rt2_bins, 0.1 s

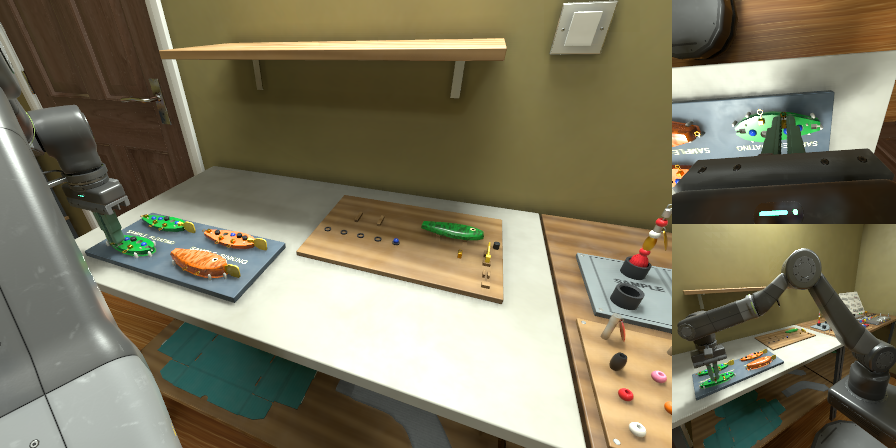R 415 538 53, 0 1 -100, -1 100 1, 7. Base. Camera 67 -121 421, 78 34 -53, 38 -93 -3

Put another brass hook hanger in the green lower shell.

0 128 128 126 128 128 128 255 128 128 128
